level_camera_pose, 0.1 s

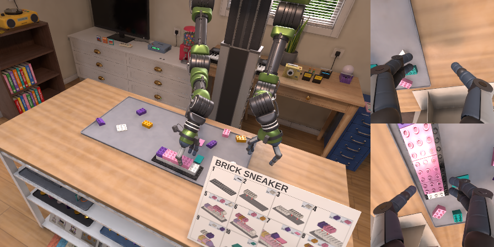R 61 729 704, 1 100 0, 59 0 81, 65, tips 0 -41 145, 12 41 147, -12 41 146. L 368 685 690, -1 100 2, 76 2 -65, 77, tips 0 48 145, 12 -46 147, -12 -46 147. Base. Camera 1662, 5 61 79, 100 -8 0
R515682426501600500559500581065t500500500i500500500m500500500 L592671422499600502576502435077t500500500i500500500m500500500 B500500500

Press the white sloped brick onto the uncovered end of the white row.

R511676430501600491589503546077t500494500i500506500m500506500 Lt500500499
